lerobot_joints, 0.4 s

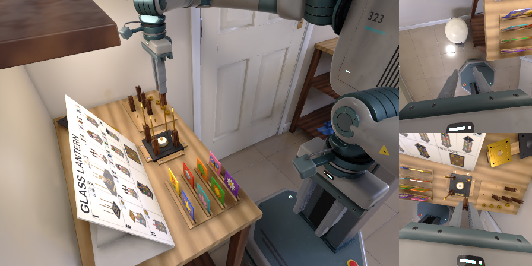R joints 80 68 -75 113 89 -96 41, 526 -411 222, 0 1 -100, 7 -100 -1, 17. L joints 88 38 -94 137 85 -88 103, 407 141 178, 0 0 -100, 6 -100 0, 46. Torso joints 755. Base. Camera 719 265 630, -33 -67 -66, -90 45 -1
{"right_j1.pos": 79.8, "right_j2.pos": 67.8, "right_j3.pos": -74.9, "right_j4.pos": 112.8, "right_j5.pos": 88.7, "right_j6.pos": -96.1, "right_j7.pos": 40.8, "right_grip.pos": 13, "left_j1.pos": 88.0, "left_j2.pos": 38.0, "left_j3.pos": -94.0, "left_j4.pos": 137.5, "left_j5.pos": 85.0, "left_j6.pos": -87.8, "left_j7.pos": 103.4, "left_grip.pos": 36, "t1.pos": 754.6, "forward.pos": 0.0, "left.pos": 0.0, "turn_left.pos": 0.0}

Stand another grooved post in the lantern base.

{"right_j1.pos": 70.6, "right_j2.pos": 67.1, "right_j3.pos": -78.1, "right_j4.pos": 111.6, "right_j5.pos": 80.8, "right_j6.pos": -86.7, "right_j7.pos": 40.1, "right_grip.pos": 8, "left_j1.pos": 88.0, "left_j2.pos": 38.0, "left_j3.pos": -94.0, "left_j4.pos": 137.5, "left_j5.pos": 85.0, "left_j6.pos": -87.8, "left_j7.pos": 103.4, "left_grip.pos": 36, "t1.pos": 754.5, "forward.pos": 0.0, "left.pos": 0.1, "turn_left.pos": 0.0}
